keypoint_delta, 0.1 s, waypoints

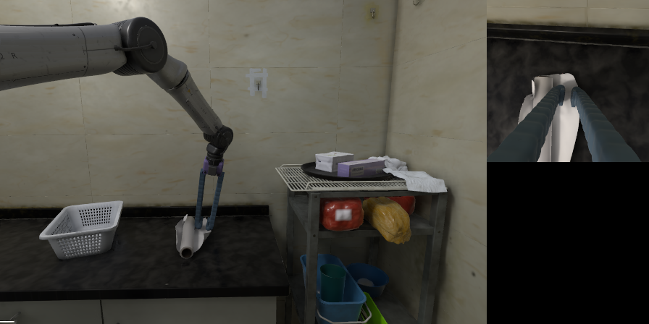R -174 458 1089, -19 95 23, 98 19 5, 15. Camera 489, 0 17 99, 100 1 0

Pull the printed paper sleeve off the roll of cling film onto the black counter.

R498510500491497499500500500
